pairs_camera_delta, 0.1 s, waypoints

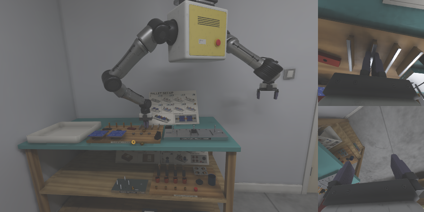R 788 -63 1094, 4 98 20, 93 4 -37, 94. L -96 152 1150, 4 98 20, 99 -2 -12, 8. Base. Camera 1228, -4 -98 -20

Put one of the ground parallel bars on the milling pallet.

R: position x=+0 y=+0 z=+0 rotation rx=-0.1 ry=+0.1 rz=+0.1 | L: position x=+2 y=-30 z=-8 rotation rx=+0.0 ry=-0.5 rz=-0.1 grip=-7 | base forward=+0 left=+0 turn_left=+0.0
